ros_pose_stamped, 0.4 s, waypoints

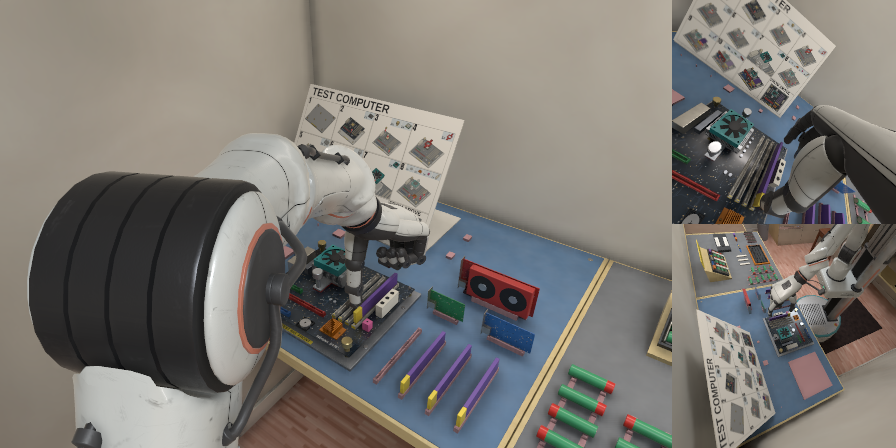R 598 409 91, 0 0 -100, 97 24 0, 70, tips 21 2 177, 22 126 178, 9 62 105, -14 57 93, -30 56 84. Base. Camera 136 -100 667, 49 67 -56, 79 -61 -4
pose: {position: {x: 0.5980, y: 0.4086, z: 0.0909}, orientation: {x: -0.618, y: -0.786, z: -0.002, w: 0.001}}
gripper: {position: 0.0705}
thumb: {thumb_x: 0.0215, thumb_y: 0.0021, thumb_z: 0.1768}
index: {index_x: 0.0215, index_y: 0.1260, index_z: 0.1783}
middle: {middle_x: 0.0091, middle_y: 0.0618, middle_z: 0.1053}
ring: {ring_x: -0.0137, ring_y: 0.0570, ring_z: 0.0934}
little: {little_x: -0.0304, little_y: 0.0556, little_z: 0.0844}
base: {forward: 0.0000, left: 0.0000, turn_left: 0.000}

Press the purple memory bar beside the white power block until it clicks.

pose: {position: {x: 0.5972, y: 0.4080, z: 0.0748}, orientation: {x: -0.618, y: -0.786, z: -0.002, w: 0.001}}
gripper: {position: 0.0585}
thumb: {thumb_x: 0.0215, thumb_y: 0.0136, thumb_z: 0.1767}
index: {index_x: 0.0215, index_y: 0.1183, index_z: 0.1780}
middle: {middle_x: 0.0091, middle_y: 0.0617, middle_z: 0.1051}
ring: {ring_x: -0.0137, ring_y: 0.0570, ring_z: 0.0933}
little: {little_x: -0.0296, little_y: 0.0556, little_z: 0.0839}
